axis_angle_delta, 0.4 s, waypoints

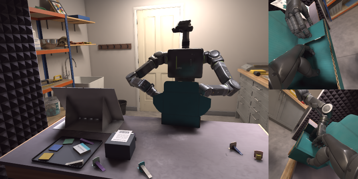R 494 -85 973, 2 28 -96, 8 96 28, 53, tips 15 12 124, 21 81 125, 4 80 125, -13 81 122, -28 83 109. L 515 34 917, 1 0 -100, -36 93 -1, 58, tips 15 -10 124, 23 -83 125, 6 -83 125, -10 -40 66, -21 -39 59. Base. Camera 1679 75 1414, -92 -30 -24, -30 95 -4

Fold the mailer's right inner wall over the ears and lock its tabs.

right position: 0.1 0.4 -2.2; rotation: -1.00 0.09 0.00 15.4; gripper: 5.1; thumb: 0.0 0.3 0.0; index: 0.0 0.0 0.0; middle: 0.0 0.1 0.0; ring: 0.0 0.0 0.0; little: 0.0 0.0 0.0
left position: -0.4 0.4 -1.4; rotation: 0.00 1.00 0.05 0.8; gripper: 6.0; thumb: 0.1 0.1 0.1; index: 0.1 0.0 0.0; middle: 0.1 -0.2 0.1; ring: 0.0 0.0 0.0; little: 0.0 0.0 0.0
base: 0.0 0.0 0.0
